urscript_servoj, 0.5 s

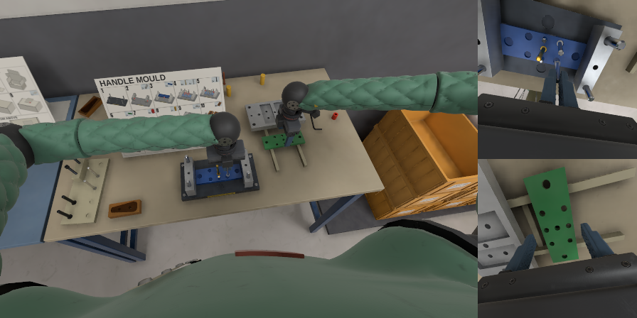R joints 64 55 -97 111 -116 70 -30, 633 -270 910, 1 0 -100, -100 -4 -1, 74. L joints 58 29 -93 121 56 -89 93, 502 -31 958, 0 0 -100, 0 -100 0, 6. Torso joints 913. Base. Head -9 60. Camera 130 -13 1655, 49 -8 -87, -15 -99 0
servoj([1.1152, 0.9562, -1.6900, 1.9445, -2.0294, 1.2171, -0.5212]) # right
rq_move(84) # right
servoj([1.0202, 0.5024, -1.6277, 2.1064, 0.9829, -1.5468, 1.6220]) # left
rq_move(240) # left
set_torso([0.913])
set_base([0.000, 0.000, 0.0000])
set_head([-0.1542, 1.0409])

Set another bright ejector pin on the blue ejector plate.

servoj([1.0195, 0.5074, -1.6278, 2.1095, 0.9825, -1.5458, 1.6203]) # left
rq_move(254) # left
set_base([0.000, 0.000, 0.0001])
set_head([-0.1531, 1.0402])
